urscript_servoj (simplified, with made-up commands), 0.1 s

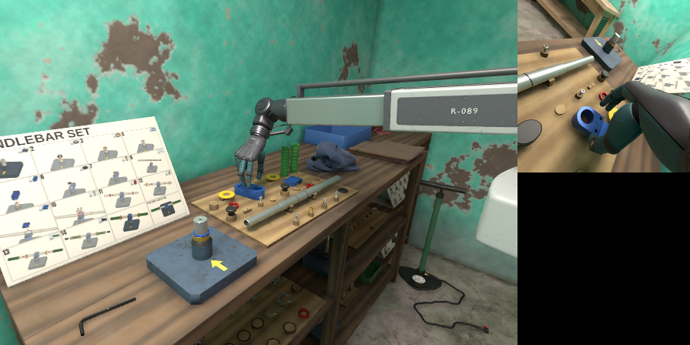R joints -15 82 269 36 -90 -102, 705 291 67, 0 0 -100, -42 91 0, 56, tips 15 12 122, 24 83 123, 6 83 123, -8 31 78, -18 32 71. Torso joints 687. Base. Camera -53 769 433, 78 -51 -36, -55 -84 2
servoj([-0.2662, 1.4378, 0.269, 0.6346, -1.5661, -1.7864])
rq_move(101)
set_thumb([0.015, 0.012, 0.122])
set_index([0.024, 0.083, 0.123])
set_middle([0.006, 0.083, 0.123])
set_ring([-0.008, 0.031, 0.078])
set_little([-0.018, 0.032, 0.071])
set_torso([0.687])
set_base([0.000, 0.000, 0.0000])

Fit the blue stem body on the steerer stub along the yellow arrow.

servoj([-0.2677, 1.4163, 0.271, 0.6350, -1.5478, -1.7982])
rq_move(102)
set_thumb([0.015, 0.012, 0.121])
set_index([0.024, 0.084, 0.123])
set_ring([-0.008, 0.031, 0.077])
set_little([-0.017, 0.032, 0.071])
set_base([0.000, 0.000, 0.0001])
